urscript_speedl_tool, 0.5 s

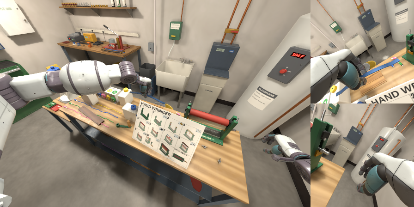R 659 601 268, 17 94 30, 47 -34 81, 31, tips 22 32 154, 34 83 155, 9 84 154. L -62 458 572, 3 100 3, -44 4 -90, 9, tips 21 -43 152, 34 -72 154, 9 -72 154. Base. Camera 728, 0 69 72, 100 0 0

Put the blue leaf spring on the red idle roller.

speedl(in_tool([0.000, 0.000, 0.000, 0.00, 0.00, 0.00]), a=5) # right
rq_move(188) # right
set_thumb([0.000, 0.000, 0.000]) # right
set_index([0.000, 0.000, 0.000]) # right
set_middle([0.000, 0.000, 0.000]) # right
speedl(in_tool([0.231, -0.029, -0.017, 0.02, -0.02, -0.04]), a=5) # left
rq_move(255) # left
set_thumb([0.000, 0.000, 0.000]) # left
set_index([0.000, 0.000, 0.000]) # left
set_middle([0.000, 0.000, 0.000]) # left
set_base([0.000, 0.000, 0.000])
